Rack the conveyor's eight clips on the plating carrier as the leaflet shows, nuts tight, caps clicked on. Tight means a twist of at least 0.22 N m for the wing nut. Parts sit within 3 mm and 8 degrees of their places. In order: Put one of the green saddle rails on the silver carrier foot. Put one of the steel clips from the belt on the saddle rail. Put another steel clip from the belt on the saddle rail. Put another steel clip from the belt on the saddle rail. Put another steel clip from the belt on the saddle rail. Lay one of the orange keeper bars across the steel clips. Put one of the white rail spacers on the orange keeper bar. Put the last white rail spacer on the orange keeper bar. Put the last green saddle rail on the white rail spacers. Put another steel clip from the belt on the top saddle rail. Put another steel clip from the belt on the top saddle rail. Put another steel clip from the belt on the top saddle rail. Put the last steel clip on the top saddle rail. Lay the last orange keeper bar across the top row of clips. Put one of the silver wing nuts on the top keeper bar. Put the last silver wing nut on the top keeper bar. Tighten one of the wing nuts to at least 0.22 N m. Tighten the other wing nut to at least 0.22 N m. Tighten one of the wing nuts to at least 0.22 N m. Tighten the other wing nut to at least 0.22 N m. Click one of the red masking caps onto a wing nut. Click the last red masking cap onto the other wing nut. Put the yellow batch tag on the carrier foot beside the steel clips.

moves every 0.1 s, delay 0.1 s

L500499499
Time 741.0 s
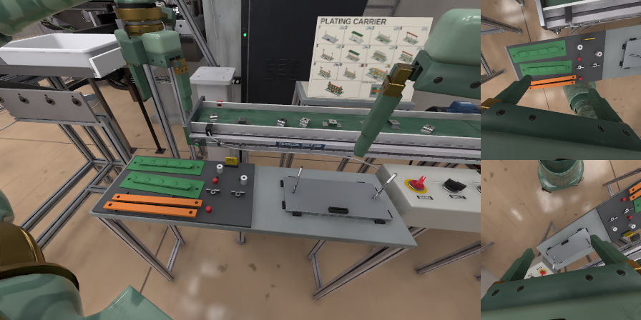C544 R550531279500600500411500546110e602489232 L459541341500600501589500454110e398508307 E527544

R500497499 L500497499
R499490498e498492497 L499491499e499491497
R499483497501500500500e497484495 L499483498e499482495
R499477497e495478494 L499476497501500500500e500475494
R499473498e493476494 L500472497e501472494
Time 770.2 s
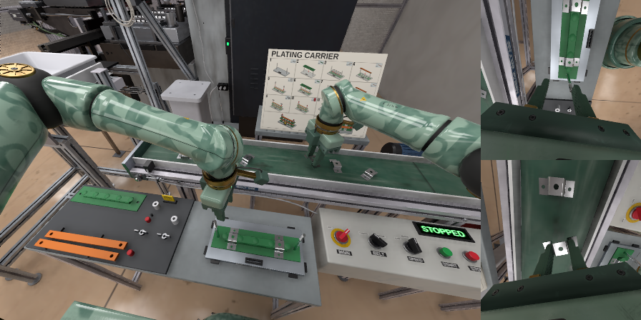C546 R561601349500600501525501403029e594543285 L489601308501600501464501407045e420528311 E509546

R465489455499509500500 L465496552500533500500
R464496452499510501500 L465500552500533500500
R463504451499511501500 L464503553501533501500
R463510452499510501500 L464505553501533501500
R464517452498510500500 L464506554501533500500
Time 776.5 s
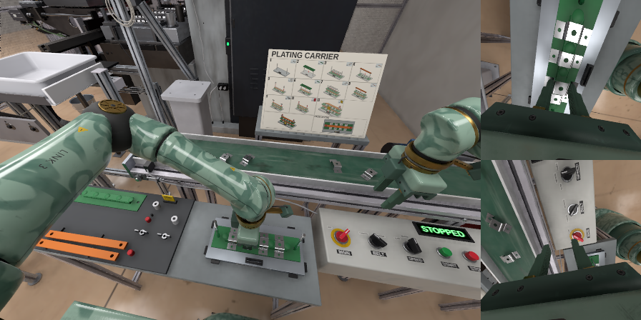C546 R590593307500600500483500401041e630540247 L506627296500600501484501401029e442543314 E509546

hold
L500507500
L500515501500501500500
L500516500
L499513500
L499508499
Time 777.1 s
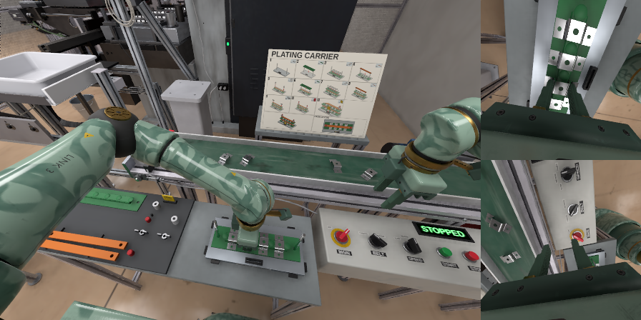C546 R590593307500600500483500401041e630540247 L506632297500600501483501401029e442547313 E509546

L500503500500500500512
hold
L500500500
hold
L499497499500500500495
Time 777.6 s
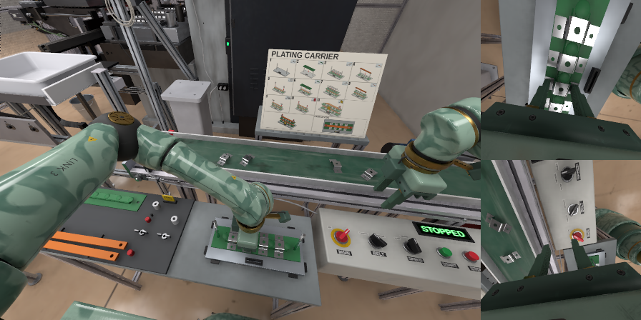C546 R590593307500600500483500401041e630540247 L506634297500600501483501401041e442548313 E509546

L499488499
L499476500
L495461500
L488451500
L476451501
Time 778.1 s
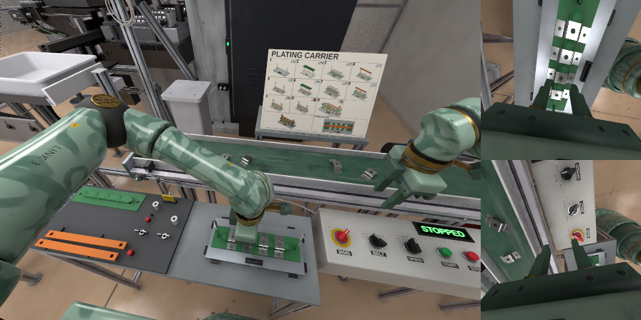C546 R590593307500600500483500401041e630540247 L504621297500600501483501401036e440541314 E509546

L465457501500500500500
L453469501
L444481501
L440492502
L439499502
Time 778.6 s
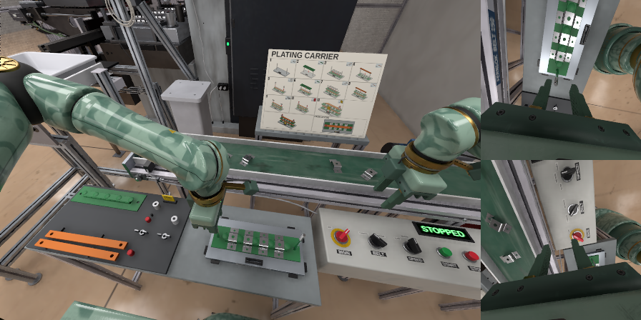C546 R590593307500600500483500401041e631540247 L481604298501600501483501401036e417526310 E509546

L439505502
L439508501
L439511501
L440512501
L440513501500499501500
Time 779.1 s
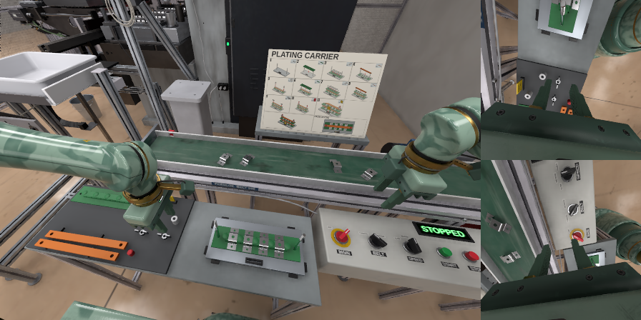C546 R590593307500600500483500401041e631540247 L449607299501600501483501401036e383530290 E509546

L440514502
L440514502
L439514501
L439514501
L439514502
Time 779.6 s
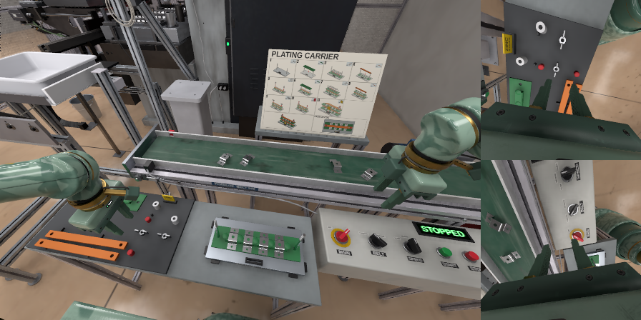C546 R590593307500600500483500401041e631540247 L417615300500600501484501401036e365538258 E509546

L439513502e495506460
L438512502e498508467
L438511502e499506474
L439510501e500503481
L440509501e501504487
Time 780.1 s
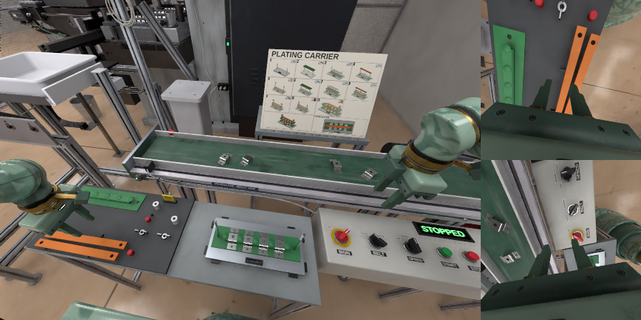C546 R590593307500600500483500401041e631540247 L384621301500600500484500401036e362541238 E509546

L444507501e500502493
L456505501e500501497
L470503500e500501501
L484501500e501503500
Le500501500
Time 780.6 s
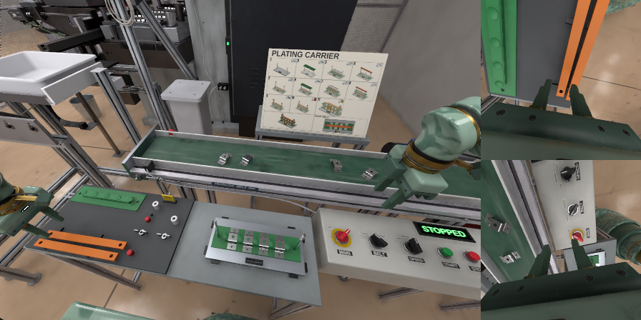C546 R590593306500600500483500401041e631540247 L362623301500600500484500401036e362542234 E509546

hold
hold
hold
hold
R500499499
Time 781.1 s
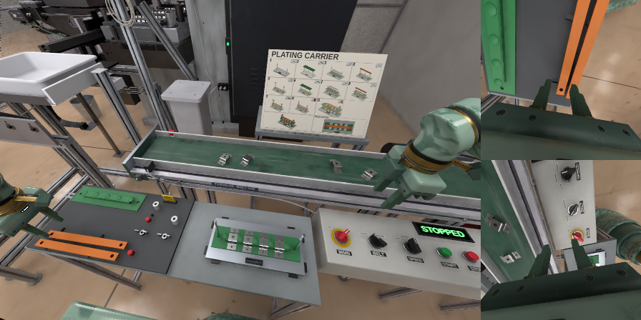C546 R590593307500600500483500401041e631540247 L361624302499600500484500401036e362543234 E509546

hold
hold
L492503496
L483506492
L475509488
L471511486
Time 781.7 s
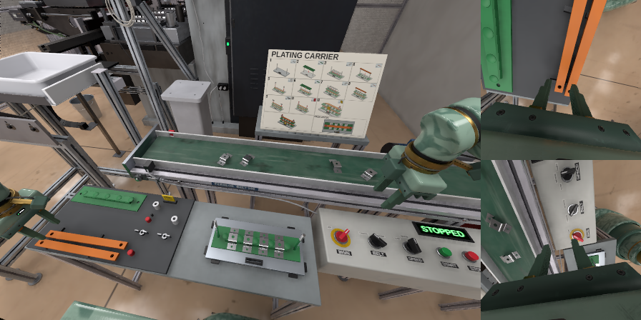C546 R590593307500600500483500401041e631540247 L358625300499600500484500401036e362543233 E509546

L472512486
L478511489e501506497
L487513494e500505503
L495514498e499499509
L501511499e499495507
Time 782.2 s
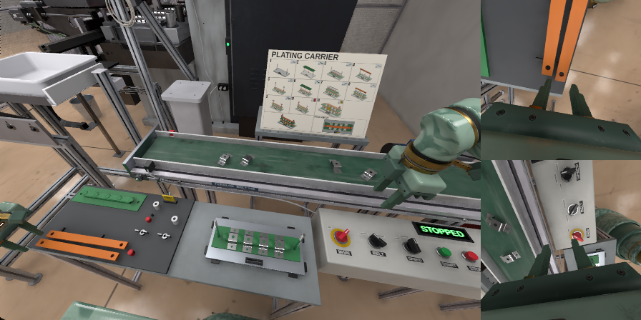C546 R590593307500600500483500401041e631540247 L345632294500600500484500401036e362544232 E509546

L504506498500500500500e499495505
L503503495e500498498
L500501492
L498500491
L499498491
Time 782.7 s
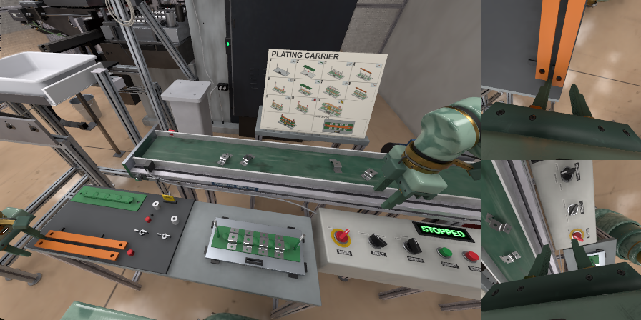C546 R590593306500600500483500401041e631540247 L346635292499600500484500401036e362543233 E509546

L500490495
L503482500
L515483501500497500500
L527487501500495500500
L530490501500495500500e500500494
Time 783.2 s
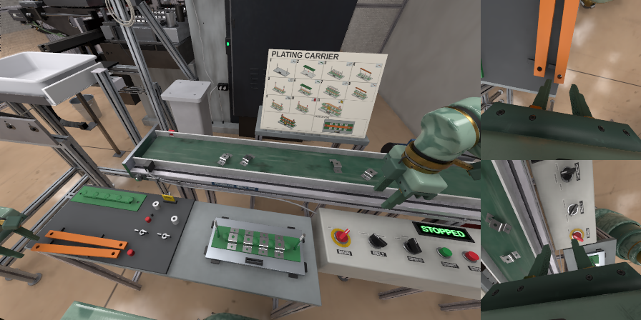C546 R590593307500600500483500401041e631540247 L348630290499600500485500401036e362542227 E509546

L525493501499496500500
L515496500
hold
hold
L500500500
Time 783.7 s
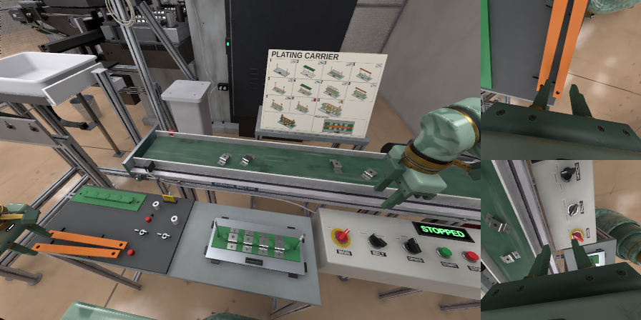C546 R590593307500600500483500401041e631540247 L359627291499600499491499400036e362541226 E509546

hold
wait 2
L501508499501500500496
L502517498
L501519498
L500515499
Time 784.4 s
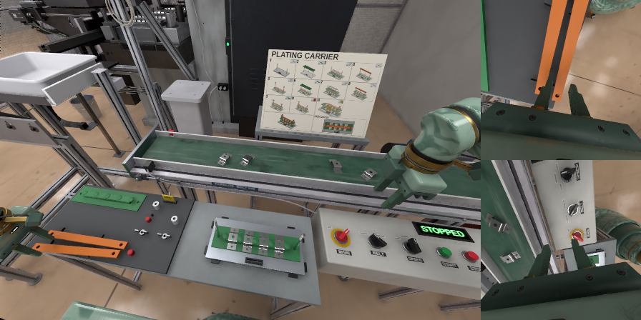C546 R590593307500600500483500401041e631540247 L359631291499600500491500400032e362541227 E509546

L501508500500499500500
L501502500500499500468
L500500499
hold
hold
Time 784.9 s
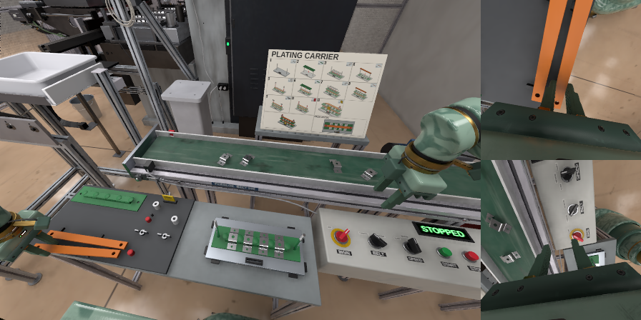C546 R590593307500600500483500401041e631540247 L359635291499600500492500400019e362541229 E509546

L500498500
L500489500
L502479500e502502489
L512473502
L525471505500501500500
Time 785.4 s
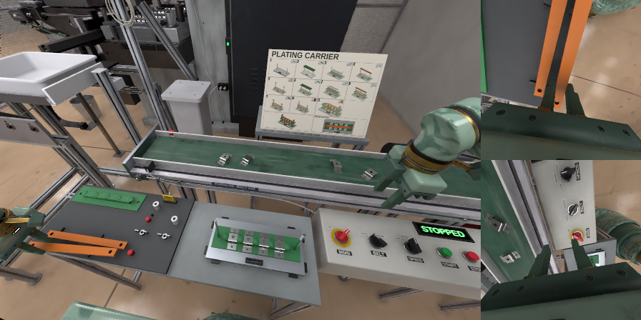C546 R590593307500600500483500401041e631540247 L360629291499600500492500400019e362541226 E509546

L540471507
L552472509e499495511
L558475510499501499500e498497518
L560478511e498497527
L560481510500501499500e499497533
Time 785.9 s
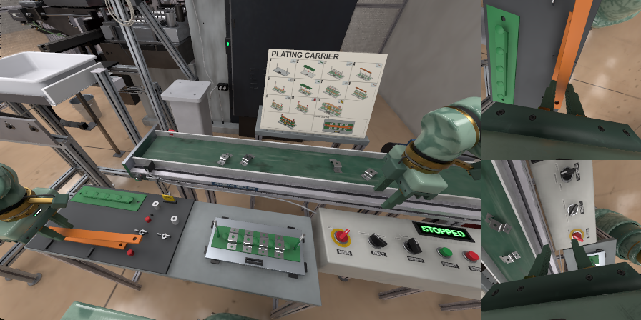C546 R590593306500600500483500401041e631540247 L385614295498600500491500400019e362539228 E509546

L561482509500502499500e500498539
L562483509
L562485508
L562487507499501499500
L562488506499502499500
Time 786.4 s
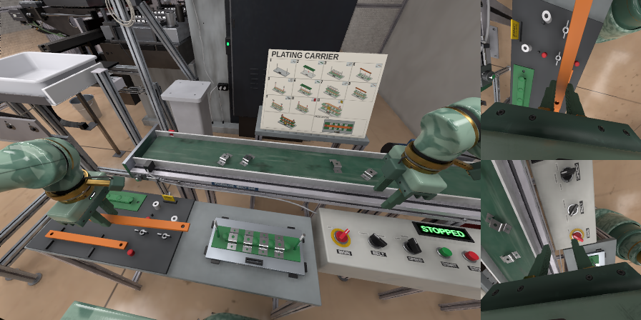C546 R590593307500600500483500401041e631540247 L418605301499600501489501401019e363537251 E509546

L563490506
L563492505500501499500e535493565
L564494504500501499500e542490563
L564495503500501499500
L564499502500502499500
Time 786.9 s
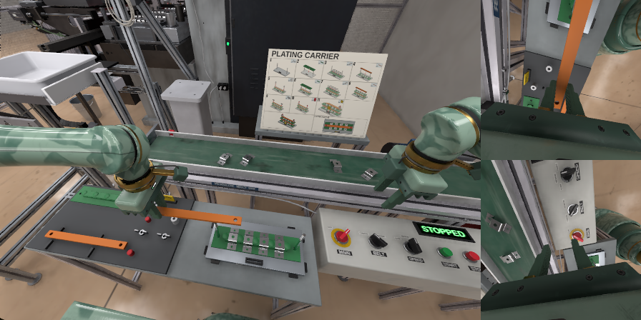C546 R590593306500600500483500401041e631540247 L452601304499600501487501401019e379534286 E509546

L564502502
L563505502
L558508501500501498500
L545508500
L530505500
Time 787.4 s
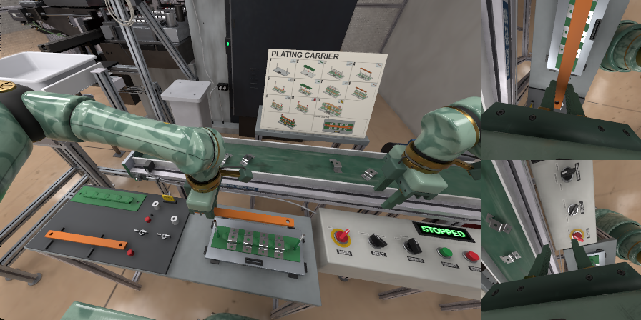C546 R590593306500600500483500401041e630540247 L484603304499600500485500401019e411533309 E509546

L515503500
L505501500
hold
hold
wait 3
L502501494
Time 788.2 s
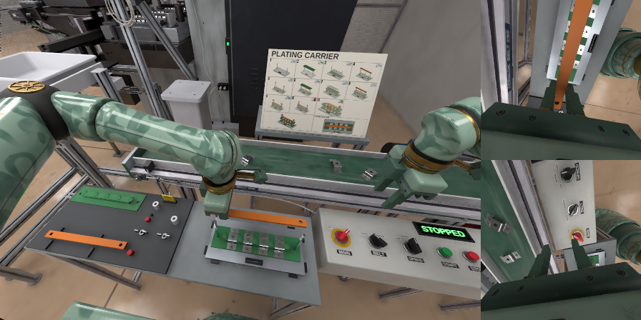C546 R590593306500600500483500401041e631540247 L490605304500600501484501401019e419534311 E509546

L504502488
L505502486
L505502488
L502505493
L500507497
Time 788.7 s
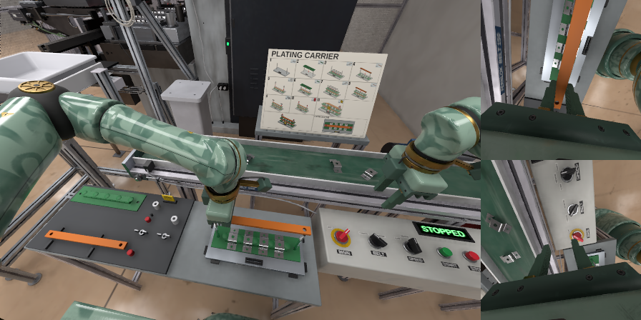C546 R590593306500600500483500401041e631540247 L492606299500600501485501401019e422535312 E509546

L500507500
L500506500
L500504500
hold
hold
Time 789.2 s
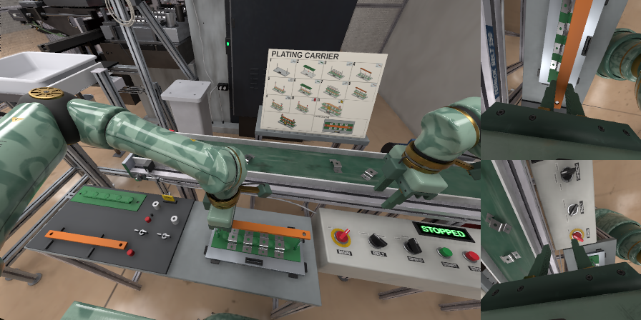C546 R590593306500600500483500401041e631540247 L492609299500600501484501401019e422537312 E509546

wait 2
L500510500
L500520500
L500520499
L500514500
L499508500
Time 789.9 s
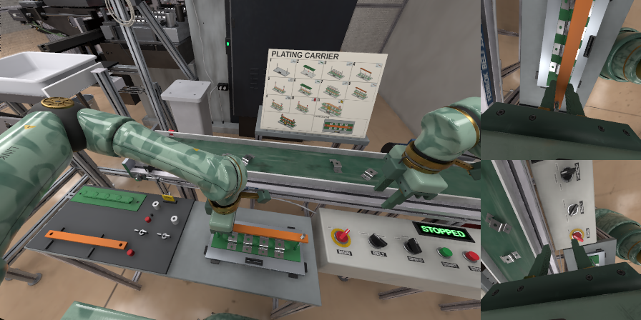C546 R590593306500600500483500401041e631540247 L492616299500600501484501401019e423542312 E509546

hold
hold
hold
hold
L499498500
L500496500
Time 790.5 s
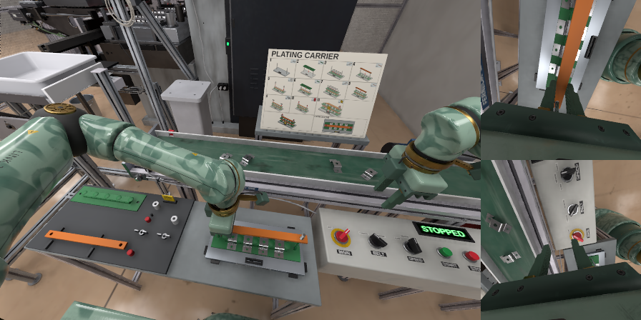C546 R590593306500600500483500401041e631540247 L492618299502600500484501401019e422544312 E509546

L501497500500499501500
L501499500500498500500
hold
L500499501
L499499501501500500500
L499499500501501500500
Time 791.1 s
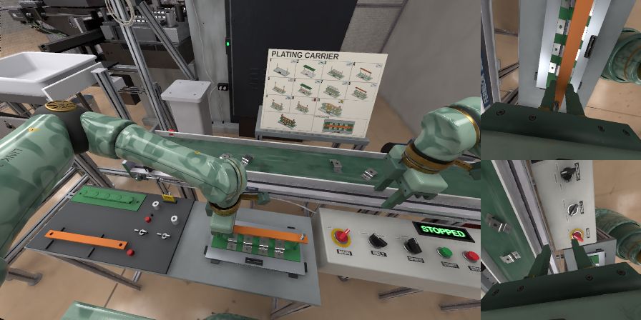C546 R590593306500600500483500401041e631540247 L492617299500600501484501401019e423543312 E509546

L499499499
L500500499
L500501499
L500503500500499500500
hold
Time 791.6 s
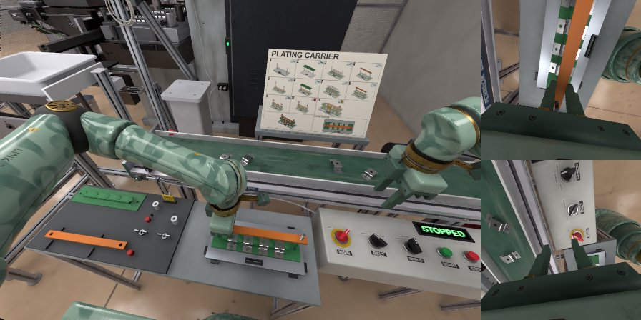C546 R590593306500600500483500401041e631540247 L492617299500600501484501401019e423543312 E509546

hold
hold
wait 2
L500510500
L500520500
L500525500
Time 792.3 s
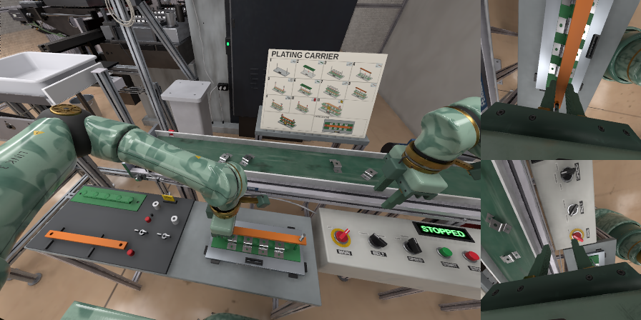C546 R590593306500600500483500401041e631540247 L492621299500600501484501401019e423544312 E509546

L500525500
L500519500
L500511500
L500505500
hold
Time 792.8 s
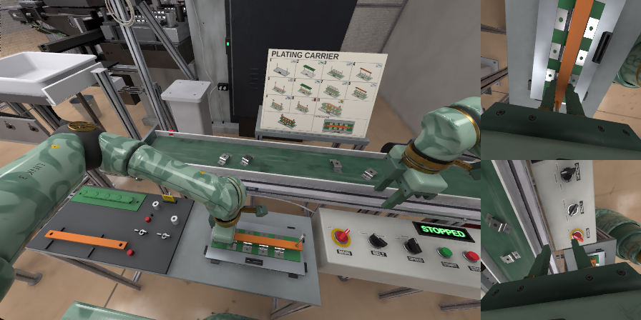C546 R590593306500600500483500401041e631540247 L492631299500600501484501401019e424552311 E509546

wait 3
L499500500500500500514
hold
L500500499
hold
L500494499
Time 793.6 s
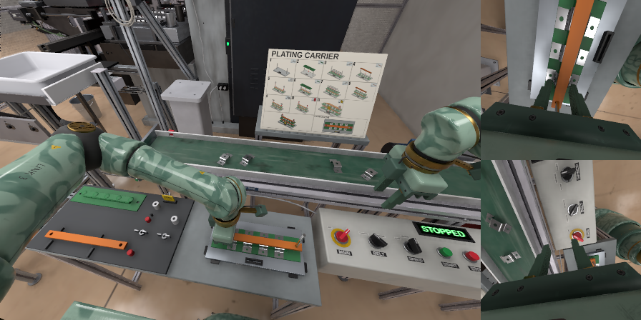C546 R590593306500600500483500401041e631540247 L492631299500600501484501401033e424553311 E509546

L500484500
L500472500
L500463499
L499459500500500500503
L496458501500499500500e493472500
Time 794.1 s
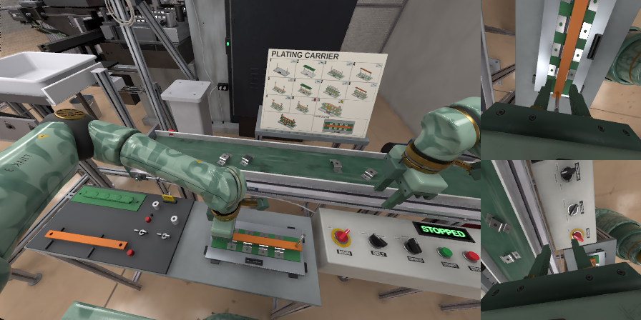C546 R590593306500600500483500401041e631540247 L492620299500600501484501401033e423545312 E509546

L490463504499498500500
L482473508499496500500
L471484513500493501500
L459496517500490501500
L452506520500489500500
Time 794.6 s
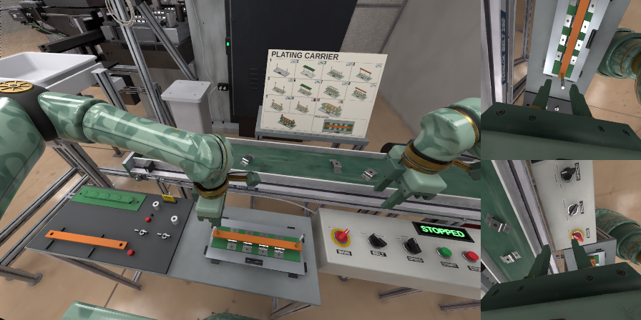C546 R590593307500600500483500401041e630540247 L484604303500600501490501400036e413533310 E509546

L449514521500488500500
L449518521500488500500
L450520521500488501500
L450522521500488501500
L450522522500489501500
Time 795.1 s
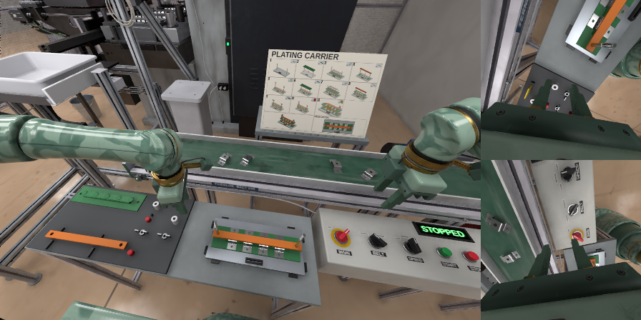C546 R590593307500600500483500401041e631540247 L457611314500600501513501401036e389538295 E509546

L450521521500489500500
L452519520501489500500
L460515517501490501500
L471509512501493501500
L483505507501496500500
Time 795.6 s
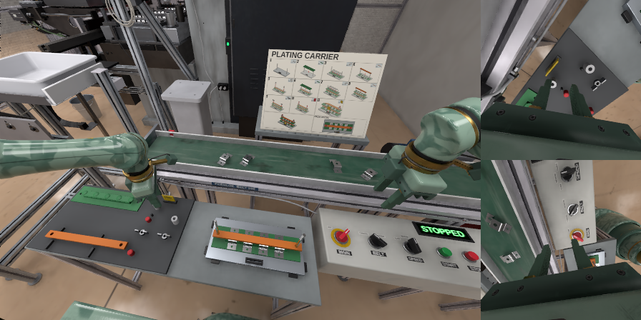C546 R590593307500600500483500401041e631540247 L431622325500600500532500405036e378542283 E509546

hold
hold
L501499500
hold
hold
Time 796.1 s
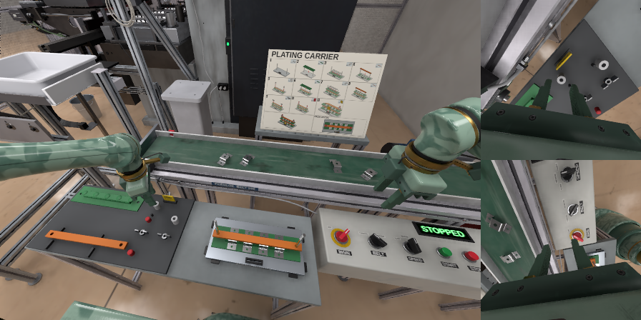C546 R590593307500600500483500401041e631540247 L427623327500600501535501407036e376542281 E509546

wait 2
L500508499
L500517499
L499519499
L499517499
L500515499
